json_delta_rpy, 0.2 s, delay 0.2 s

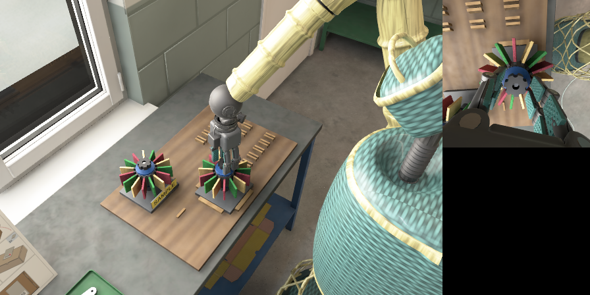R 510 41 159, 1 0 -100, -94 34 -1, 49. Camera 60 681 1046, 40 -56 -73, -81 -59 0

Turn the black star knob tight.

{"arm": {"position": {"x": 0.5, "y": 1.1, "z": -0.1}, "rotation": {"roll": 0.0, "pitch": 0.0, "yaw": 12.8}}}
